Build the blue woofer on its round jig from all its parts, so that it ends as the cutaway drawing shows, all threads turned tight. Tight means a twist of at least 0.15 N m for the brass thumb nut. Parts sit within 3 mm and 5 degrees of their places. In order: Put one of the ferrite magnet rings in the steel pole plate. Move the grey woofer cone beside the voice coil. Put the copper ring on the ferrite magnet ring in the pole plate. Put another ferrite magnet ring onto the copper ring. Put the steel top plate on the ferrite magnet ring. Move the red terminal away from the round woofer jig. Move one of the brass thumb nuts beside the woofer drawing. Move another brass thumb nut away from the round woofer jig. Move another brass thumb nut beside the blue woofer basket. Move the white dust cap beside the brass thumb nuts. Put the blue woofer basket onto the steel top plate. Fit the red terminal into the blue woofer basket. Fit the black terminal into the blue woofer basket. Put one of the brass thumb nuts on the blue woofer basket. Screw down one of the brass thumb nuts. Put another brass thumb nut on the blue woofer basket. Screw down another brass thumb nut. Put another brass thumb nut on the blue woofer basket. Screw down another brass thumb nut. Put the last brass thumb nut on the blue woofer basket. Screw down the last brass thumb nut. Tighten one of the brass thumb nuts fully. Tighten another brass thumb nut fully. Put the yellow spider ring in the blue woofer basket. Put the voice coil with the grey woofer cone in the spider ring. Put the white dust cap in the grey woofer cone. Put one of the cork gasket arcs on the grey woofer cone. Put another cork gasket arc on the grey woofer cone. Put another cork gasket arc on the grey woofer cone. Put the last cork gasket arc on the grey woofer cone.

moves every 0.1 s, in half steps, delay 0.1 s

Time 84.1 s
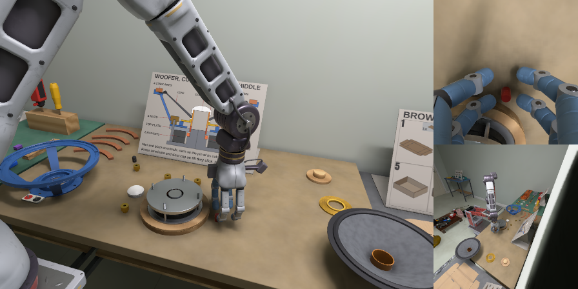C527 R511616384497600498525499403026t518479647i518521646m482520646r482479646e457483355

hold
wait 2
Rt500503500i500498500m500497500r500503500
Rt500505500i500496500m500496500r500504500
Rt500505500m500496500
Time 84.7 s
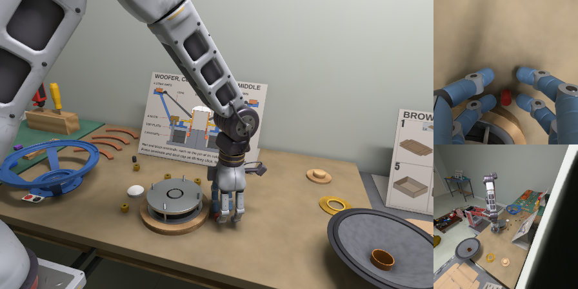C527 R511617385497600499525499403023t518481647i518520646m482519646r482481646e457484356

Rt500505500i500496500m500496500r500504500
Rt500505500i500496500m500496500r500504500
Rt500505500i500496500m500496500r500504500
Rt500505500i500496500m500496500r500504500
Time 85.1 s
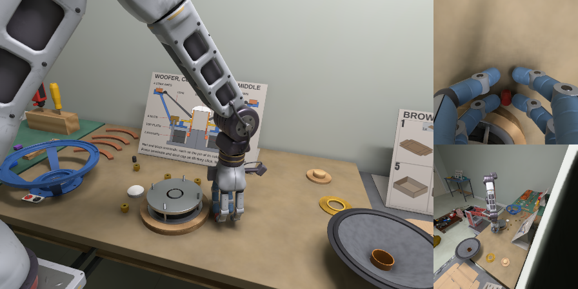C527 R511617385497600499525499403012t518487647i518515646m482515646r482485646e457484356

Rt500505500i500496500m500498500r500501500
Rt500505500i500496500m500501500r500499500
Rt500505500i500496501
Rt500503500i500496501
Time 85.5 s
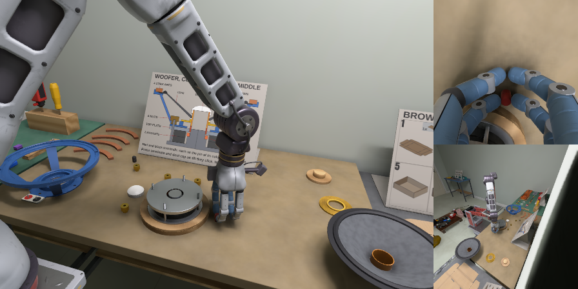C527 R511617385497600499525499403001t518494647i518510646m482514647r482485647e457484356

Ri500495500
Rt500502499i500497498m500497499r500503499
Rt500506497i500492496m500491497r500508497
Rt500507497i500491496m500490497r500509497
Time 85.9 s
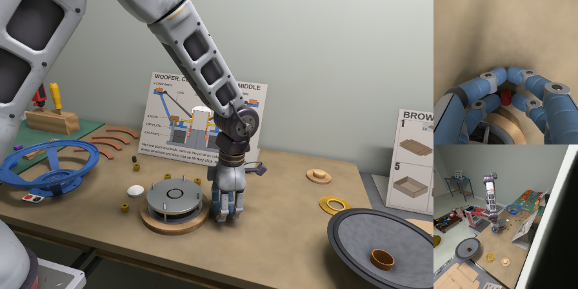C527 R511617385497600499525499403000t518495647i518508647m482514646r482486646e457484356

hold
Rm500492497
hold
hold
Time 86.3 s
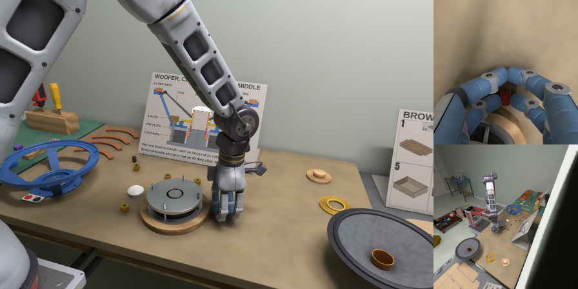C527 R511617385497600499525499403000t518496646i518508647m482512646r482487646e457484356

R500494500
R500484500
R500474500
R500470500
